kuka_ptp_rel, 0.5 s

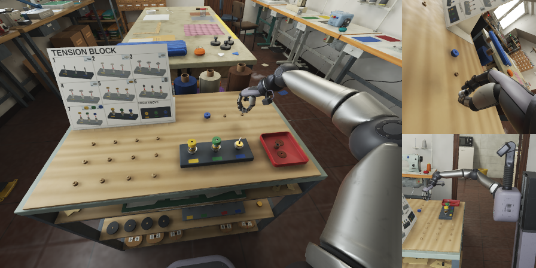R joints 121 45 47 64 -38 -52 -42, 622 -250 68, 1 1 -100, 75 66 2, 10, tips 13 27 104, 20 50 105, 5 50 105, -8 35 47. Torso joints 619. Base. Head -7 47. Camera 131 -12 471, 68 -8 -73, -12 -99 0

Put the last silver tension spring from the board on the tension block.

PTP_REL {A1 17.41, A2 11.49, A3 -4.61, A4 25.79, A5 -6.06, A6 -2.76, A7 4.74}
GRIP(0.0)
SET_ring({ring_x 0.0, ring_y 0.9, ring_z -0.8})
